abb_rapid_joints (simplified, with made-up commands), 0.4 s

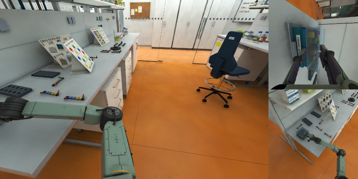R joints 13 78 -73 98 -130 43 -60, 784 483 79, 47 81 -34, 17 29 94, 42. Torso joints 606. Base. Camera 238 -32 453, 76 -30 -57, -36 -93 0
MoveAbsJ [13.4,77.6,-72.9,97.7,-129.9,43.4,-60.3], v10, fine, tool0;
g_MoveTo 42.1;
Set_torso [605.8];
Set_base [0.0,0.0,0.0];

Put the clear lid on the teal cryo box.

MoveAbsJ [13.7,76.4,-73.5,97.9,-131.1,42.8,-60.1], v30, fine, tool0;
g_MoveTo 32.7;
Set_base [0.1,0.0,0.0];
